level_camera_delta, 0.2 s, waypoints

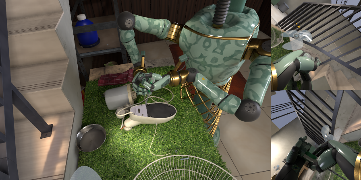R 9 443 447, 64 -11 -76, -76 5 -65, 21, tips 13 20 104, 18 55 105, 4 54 105. L -26 391 461, -89 -21 41, 45 -24 86, 0, tips 30 -57 88, 15 -31 52, 4 -31 50. Camera 740, -7 71 71, 100 10 0

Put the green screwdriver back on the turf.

R500500500500500500483t502520494i499487496m500495497 L500500500500500500500t498496497i501497497m500497497
